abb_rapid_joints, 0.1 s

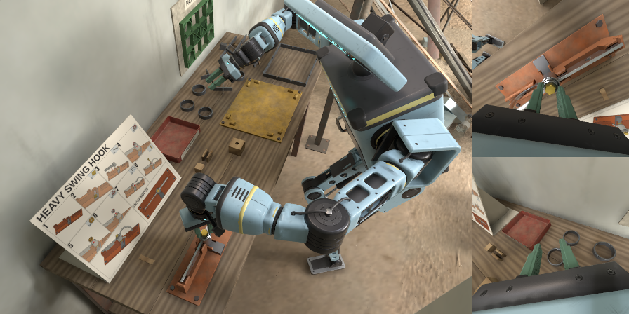R joints 109 78 -86 128 -139 49 58, 551 -326 160, 80 14 -58, 18 -98 0, 35. L joints 122 37 -97 70 -86 86 138, 627 285 99, 0 1 -100, 97 26 0, 26. Torso joints 383. Base. Camera 604 755 1001, -9 -63 -77, -99 14 1
T_ROB_R: MoveAbsJ [109.2,78.4,-86.0,128.3,-138.6,48.9,57.9], vmax, fine, tool0;
T_ROB_R: g_MoveTo 34.7;
T_ROB_L: MoveAbsJ [121.9,36.5,-96.9,69.9,-86.3,86.2,138.1], vmax, fine, tool0;
T_ROB_L: g_MoveTo 26.1;
Set_torso [382.8];
Set_base [0.0,0.0,0.0];

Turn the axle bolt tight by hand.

T_ROB_L: MoveAbsJ [121.9,36.5,-96.9,69.9,-86.3,86.3,140.1], vmax, fine, tool0;
